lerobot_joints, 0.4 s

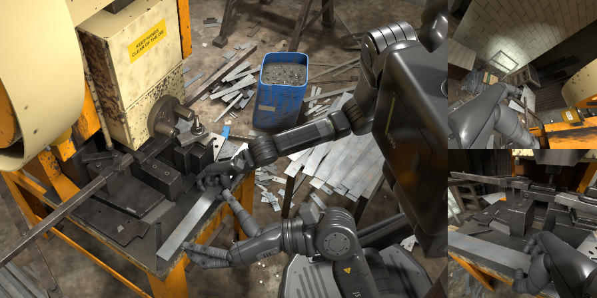R joints -6 17 -6 100 -4 -40 73, 447 -261 28, 37 40 -84, 73 -68 0, 22, tips 17 21 108, 17 71 109, 6 45 63, -10 43 56, -22 42 51. L joints 30 22 -31 139 0 -77 132, 492 69 448, 63 -77 -9, -72 -63 30, 96, tips 15 12 123, 21 -106 124, 4 -106 125, -13 -107 122, -28 -104 102. Torso joints 216. Camera 536 486 1158, -11 -63 -77, -98 19 -1
{"right_j1.pos": -6.2, "right_j2.pos": 17.1, "right_j3.pos": -6.2, "right_j4.pos": 100.1, "right_j5.pos": -3.6, "right_j6.pos": -40.0, "right_j7.pos": 72.7, "right_grip.pos": 23, "right_thumb_x.pos": 16.6, "right_thumb_y.pos": 21.1, "right_thumb_z.pos": 107.7, "right_index_x.pos": 16.6, "right_index_y.pos": 70.6, "right_index_z.pos": 109.1, "right_middle_x.pos": 6.1, "right_middle_y.pos": 45.1, "right_middle_z.pos": 62.5, "right_ring_x.pos": -9.9, "right_ring_y.pos": 43.2, "right_ring_z.pos": 56.4, "right_little_x.pos": -21.6, "right_little_y.pos": 41.9, "right_little_z.pos": 51.3, "left_j1.pos": 30.4, "left_j2.pos": 21.6, "left_j3.pos": -30.9, "left_j4.pos": 138.6, "left_j5.pos": -0.3, "left_j6.pos": -77.1, "left_j7.pos": 131.9, "left_grip.pos": 100, "left_thumb_x.pos": 15.0, "left_thumb_y.pos": 11.9, "left_thumb_z.pos": 123.1, "left_index_x.pos": 21.1, "left_index_y.pos": -105.6, "left_index_z.pos": 124.2, "left_middle_x.pos": 4.0, "left_middle_y.pos": -106.2, "left_middle_z.pos": 125.3, "left_ring_x.pos": -12.6, "left_ring_y.pos": -106.9, "left_ring_z.pos": 121.5, "left_little_x.pos": -28.2, "left_little_y.pos": -104.3, "left_little_z.pos": 102.2, "t1.pos": 215.8}

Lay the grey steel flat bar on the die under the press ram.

{"right_j1.pos": -6.3, "right_j2.pos": 17.3, "right_j3.pos": -6.1, "right_j4.pos": 100.5, "right_j5.pos": -3.3, "right_j6.pos": -39.9, "right_j7.pos": 72.7, "right_grip.pos": 7, "right_thumb_x.pos": 18.7, "right_thumb_y.pos": 42.9, "right_thumb_z.pos": 98.5, "right_index_x.pos": 20.7, "right_index_y.pos": 49.6, "right_index_z.pos": 98.3, "right_middle_x.pos": 6.1, "right_middle_y.pos": 45.1, "right_middle_z.pos": 62.4, "right_ring_x.pos": -9.9, "right_ring_y.pos": 42.8, "right_ring_z.pos": 56.9, "right_little_x.pos": -21.3, "right_little_y.pos": 42.0, "right_little_z.pos": 51.3, "left_j1.pos": 30.4, "left_j2.pos": 21.6, "left_j3.pos": -30.9, "left_j4.pos": 138.6, "left_j5.pos": -0.3, "left_j6.pos": -77.1, "left_j7.pos": 132.0, "left_grip.pos": 100, "left_thumb_x.pos": 15.0, "left_thumb_y.pos": 11.9, "left_thumb_z.pos": 123.1, "left_index_x.pos": 21.1, "left_index_y.pos": -105.6, "left_index_z.pos": 124.2, "left_middle_x.pos": 4.0, "left_middle_y.pos": -106.2, "left_middle_z.pos": 125.3, "left_ring_x.pos": -12.6, "left_ring_y.pos": -106.9, "left_ring_z.pos": 121.5, "left_little_x.pos": -28.2, "left_little_y.pos": -104.3, "left_little_z.pos": 102.2, "t1.pos": 215.9}
